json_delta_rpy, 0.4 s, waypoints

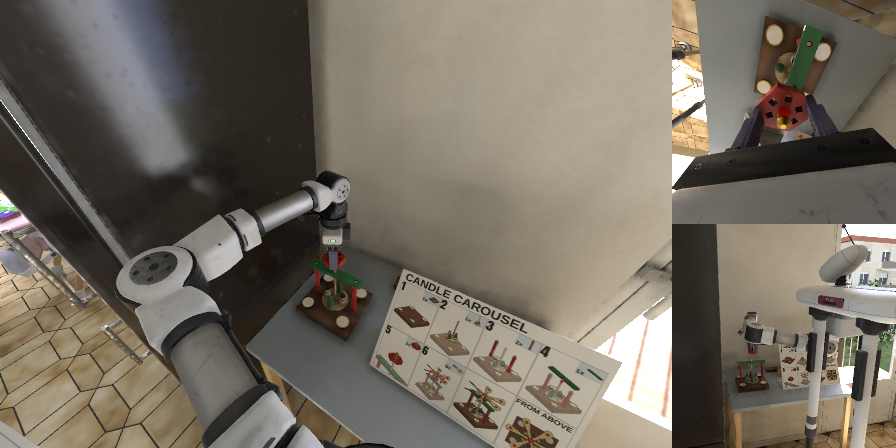R 717 199 1010, -1 -1 -100, 96 29 -1, 57. Base. Camera 253 29 1484, 77 27 -58, 33 -94 0

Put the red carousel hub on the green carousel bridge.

{"arm": {"position": {"x": 18.5, "y": 4.4, "z": -20.5}, "rotation": {"roll": 0.6, "pitch": -0.3, "yaw": 0.4}, "grip": 0.43}, "base": {"forward": 0.2, "left": 0.0, "turn_left": 0.0}}
